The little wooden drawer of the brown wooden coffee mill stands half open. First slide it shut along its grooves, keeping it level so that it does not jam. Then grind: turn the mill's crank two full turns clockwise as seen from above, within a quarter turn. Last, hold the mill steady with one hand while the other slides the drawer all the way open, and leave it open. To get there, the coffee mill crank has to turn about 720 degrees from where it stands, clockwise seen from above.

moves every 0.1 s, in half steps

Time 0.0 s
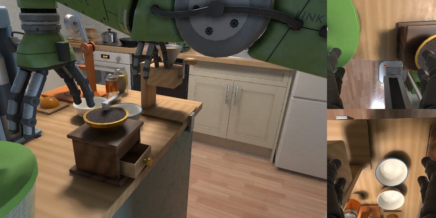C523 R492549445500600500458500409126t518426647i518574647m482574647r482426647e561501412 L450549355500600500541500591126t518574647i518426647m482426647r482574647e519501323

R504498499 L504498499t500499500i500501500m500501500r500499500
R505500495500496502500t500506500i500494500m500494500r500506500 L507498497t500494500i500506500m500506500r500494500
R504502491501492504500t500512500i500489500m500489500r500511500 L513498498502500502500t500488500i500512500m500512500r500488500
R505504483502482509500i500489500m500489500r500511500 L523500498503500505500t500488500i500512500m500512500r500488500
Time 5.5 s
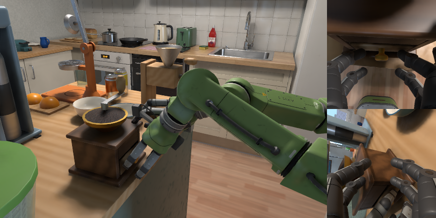C523 R488576399410540518544585529030t518477646i518523646m482523646r482465648e620557382 L486591377451584523535495594050t518533646i518467647m482467647r482533647e570553308

Rr500537491
Rr500538490 L502500498
Rr500539489 L511500494i500502500
Rr500540488 L509502496500502500500i500501500
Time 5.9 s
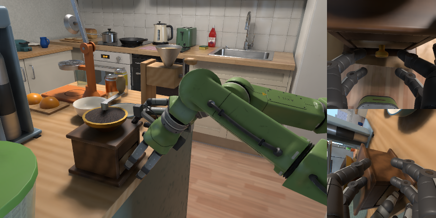C523 R488576399410540518543586529030t518477646i518523646m482523646r482468648e620557382 L488591377451584523535495593049t518533646i518468647m482467647r482533647e570554308

Rr500541487 L502500498i500499500
Rr500542486 Li500499500
Rr500542485
hold
Rr500542484
L495502503
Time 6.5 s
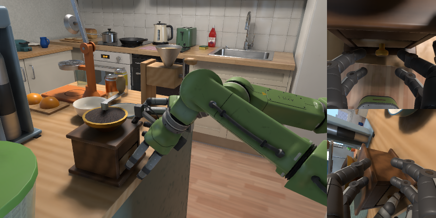C523 R488575399410539518543586529030t518477646i518523646m482523646r482469648e620557382 L488591376451584524536495593049t518533646i518467647m482467647r482533647e571554307

Rr500542483 L495504505
Rr500542482
L498502502
Rr500543481
hold
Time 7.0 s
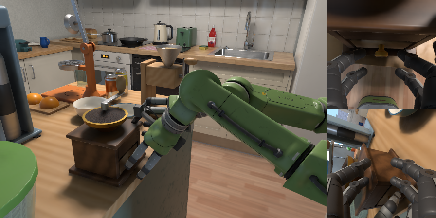C523 R487575399410539518543586528030t518477646i518523646m482523646r482470648e620557382 L487592377451584524536495593049t518533646i518467647m482467647r482533647e571554308

L502496500t500496501i500505500m500505500r500495500
L509488496t500490501i500511500m500511500r500489500
L516478491500502500500t500489500i500512500m500512500r500488500
L519468483498506498500t500487500i500512500m500512500r500488500
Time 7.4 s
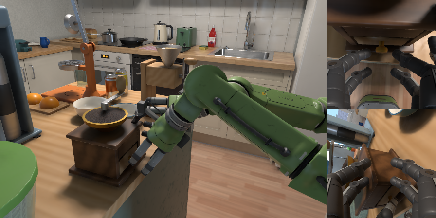C523 R487575399410539518543586528030t518477646i518523646m482523646r482471647e620557382 L490588375451584524537495593030t518523647i518477647m482477647r482523647e572554306

L512452478494510497500t500487500i500512500m500513500r500487500
L501432472493512495500t500496499i500505499m500505499r500495499
L488416477495514495500t500489496i500517494m500517494r500483494
L476404496495514495500t500498500i500503500m500503500r500497500
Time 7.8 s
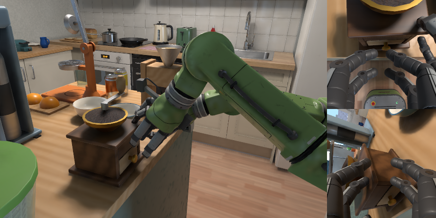C523 R487575399410539518543586528030t518477646i518523646m482523646r482471647e620557382 L490573370456586526546497589006t518512645i518490644m482490644r482510644e571550306

L468402518494514497500t500494499i500507498m500508498r500492498
L464406540494512497500t500503502i500495503m500496503r500504503
L461414556494510497500t500501501i500498502
L460422570496510497500t500502501
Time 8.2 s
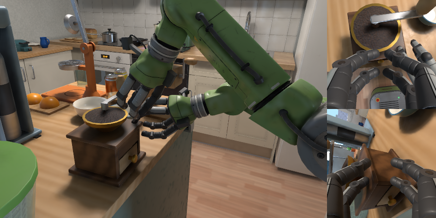C523 R487575399410539518543586528030t518477646i518523646m482523646r482471647e620557382 L483553379460588526553499585007t518512646i518488646m482489647r482511646e559539316

L461430578496510497500
L462438582496512497500r500501500
L464450583498512498500
L469464578498510498500
